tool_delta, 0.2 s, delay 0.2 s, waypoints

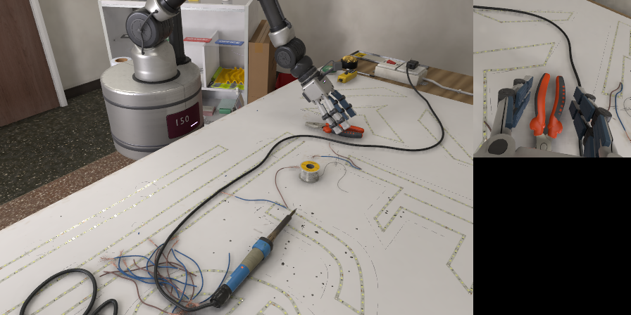R 321 541 1009, 64 70 -32, -44 0 -90, 74. Camera 585, 0 56 83, 100 1 0

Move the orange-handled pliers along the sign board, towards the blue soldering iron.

R493500511500500500500
